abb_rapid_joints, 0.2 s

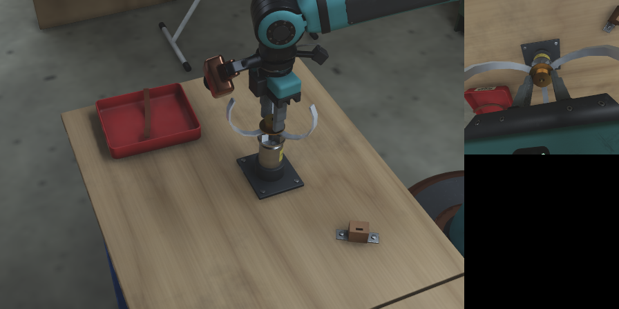R joints 10 -5 108 0 77 -22, 593 -92 153, 0 0 -100, -22 98 0, 35. Camera 906 810 988, -18 -69 -70, -97 25 0
MoveAbsJ [9.7,-5.0,107.8,-0.2,77.2,-22.5], vmax, fine, tool0;
g_MoveTo 34.9;

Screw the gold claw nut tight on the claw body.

MoveAbsJ [9.8,-5.1,107.9,0.1,76.9,-2.6], vmax, fine, tool0;
g_MoveTo 0.0;
